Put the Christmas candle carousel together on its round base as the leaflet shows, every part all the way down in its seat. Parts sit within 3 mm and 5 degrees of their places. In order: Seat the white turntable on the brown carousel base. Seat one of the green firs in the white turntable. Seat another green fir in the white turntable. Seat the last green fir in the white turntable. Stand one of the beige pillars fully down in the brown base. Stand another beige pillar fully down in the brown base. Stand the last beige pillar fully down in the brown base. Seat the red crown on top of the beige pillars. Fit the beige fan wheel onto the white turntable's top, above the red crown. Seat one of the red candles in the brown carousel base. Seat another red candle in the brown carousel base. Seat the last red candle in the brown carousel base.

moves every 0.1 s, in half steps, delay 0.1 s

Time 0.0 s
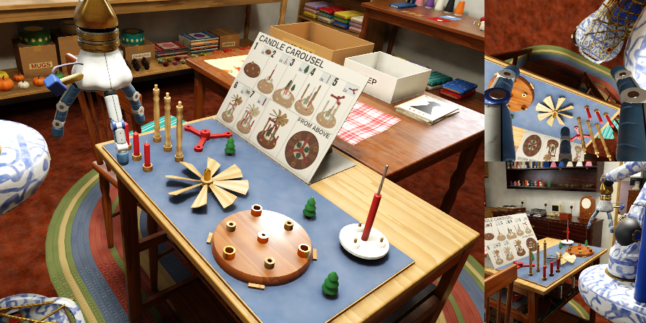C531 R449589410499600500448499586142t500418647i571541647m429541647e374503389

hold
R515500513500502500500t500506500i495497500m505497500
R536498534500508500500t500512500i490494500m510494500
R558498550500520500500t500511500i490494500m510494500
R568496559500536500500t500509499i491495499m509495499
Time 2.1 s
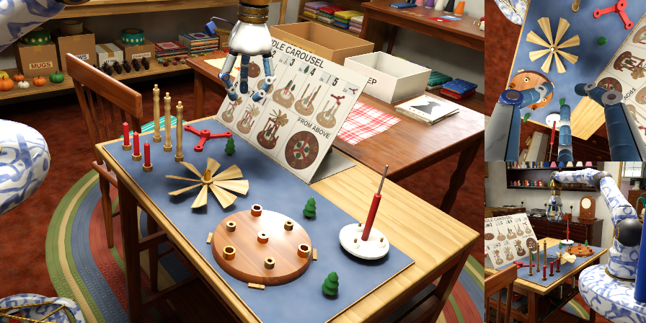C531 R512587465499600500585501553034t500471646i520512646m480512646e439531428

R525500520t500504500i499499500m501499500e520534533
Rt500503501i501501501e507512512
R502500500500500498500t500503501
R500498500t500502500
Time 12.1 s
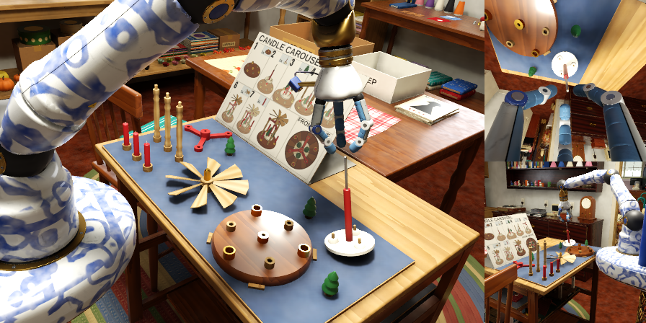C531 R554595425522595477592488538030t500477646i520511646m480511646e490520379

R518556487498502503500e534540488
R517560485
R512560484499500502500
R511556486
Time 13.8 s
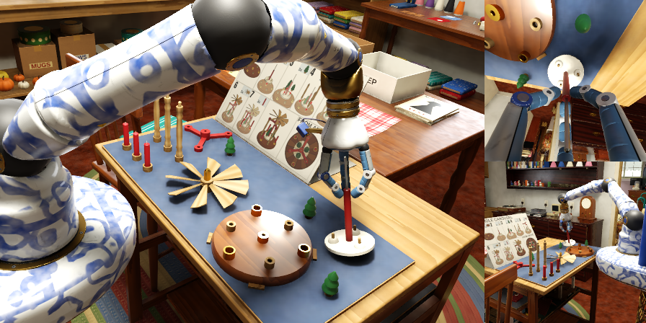C531 R560616420519595475592491537015t500484646i513508646m486508647e498531376

Ri496498500m504497500
Rt500499500i500499500m505497500
Rt500505498i494496497m506497497
Rt500513493i485491490m515492490
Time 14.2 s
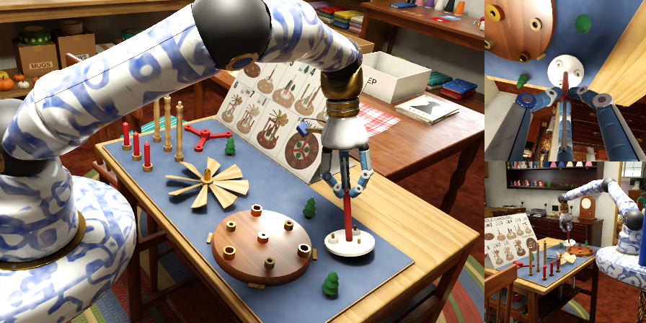C531 R560616420519595475592491537011t500485647i512507647m489506648e498531376

Rt500517491i480489487m518490487
hold
Rt500514492i482489488
hold
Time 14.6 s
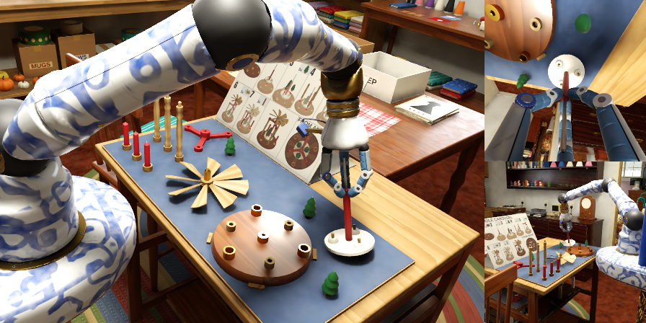C531 R560616420519595476592491537007t500488646i511506646m491506646e498531376

hold
R498474499
R497446501
R494430498500498500500
R486422496502492501500t500515492i481488487m517489488
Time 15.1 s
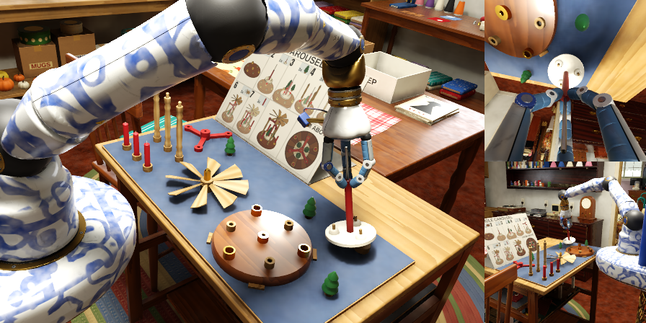C531 R559607420519595476592491538007t500488646i511506646m491506646e495527376

R460420488506476509500t500517491i479487485m520488486
R434422481510460514500t500519489i476485482m522487483
R415440476513452518500t500520488i475485481m523486482
R406462476510450521500
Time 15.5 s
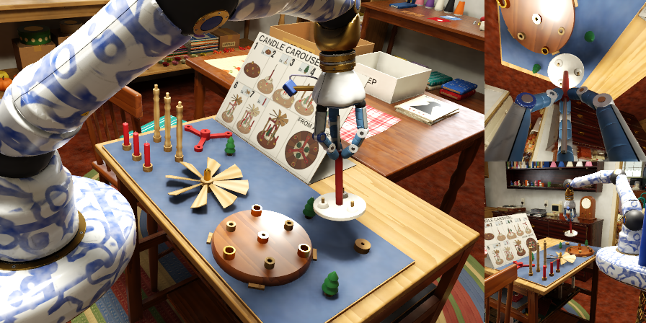C531 R546591417516598488580494560007t500488646i510506646m491505646e484517363

R401488472509448523500
R403514473507450523500
R417542478503458521500
R434562484503466518500
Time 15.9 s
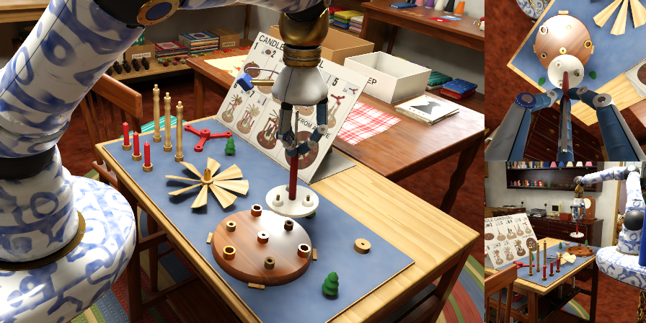C531 R526593412505600496554500584007t500488646i510506646m491505646e476514350

R462562492502480511500
R486548496
R497526501
hold
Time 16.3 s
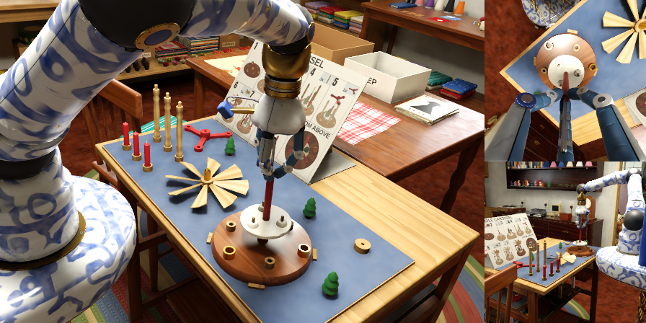C531 R521604411501600498546502589007t500488646i510506646m491505646e478518347

hold
hold
R501500498501500503500i476484481
R504504498501498506500
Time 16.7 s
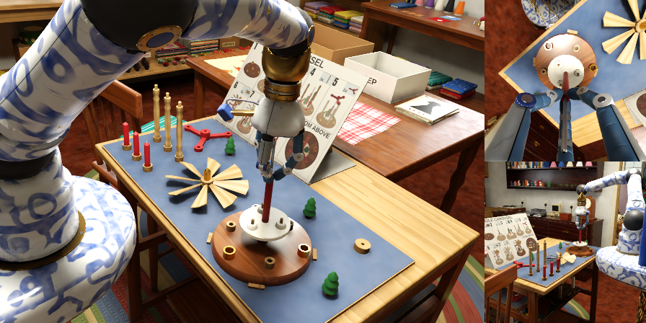C531 R521604411500600498546502589007t500488646i510506646m491505646e479518347

R507508497501498506500
R506508499
R501508498
R500508500
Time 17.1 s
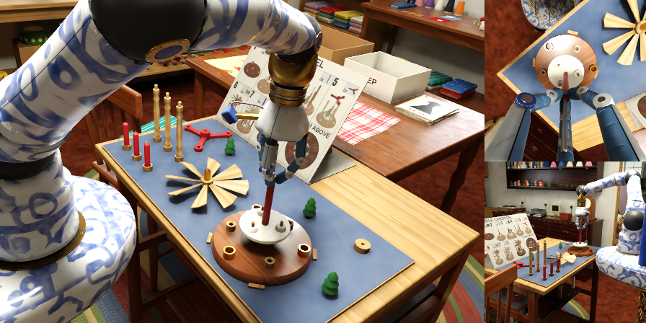C531 R522606410497600498545503589007t500488646i510506646m491505646e481520346

R500508500
R500508500
R500508500
R500508500
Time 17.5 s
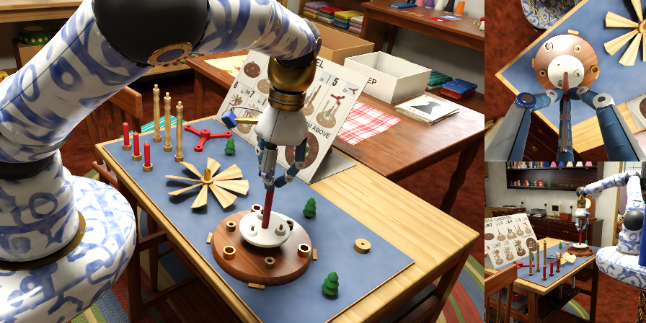C531 R522608410497600498545503589007t500488646i510506646m491505646e481521346

R500508500
R500508500
R498508499
hold
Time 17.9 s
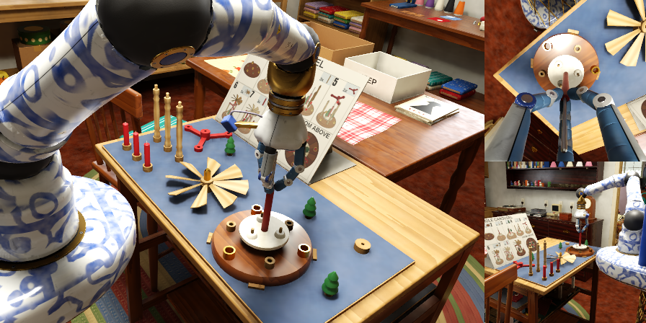C531 R522609410497600498545503589007t500488646i510506646m491505646e482521347

R500498500
hold
hold
R500500500
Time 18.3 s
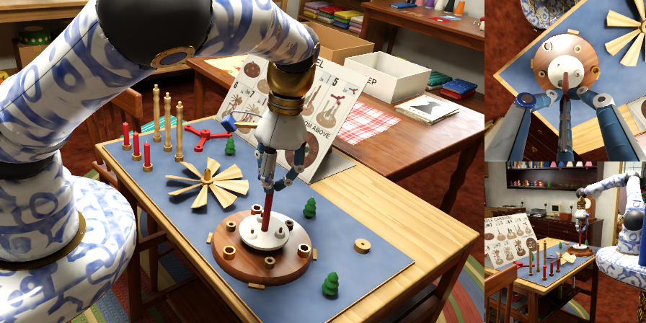C531 R522609411497600498545503589007t500488646i510506646m491505646e482521347

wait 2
Rt501515492i482487487m517489488
Rt500505498i493495497m506496497
Rt500499500i500501500m499500500
Rt500499500i501501500m499501500
Rt500499499i501501499m499501499
Rt500498499i502501499m499501499
Rt500495500i504502500m495503500
Rt500495500i505502500m494503500
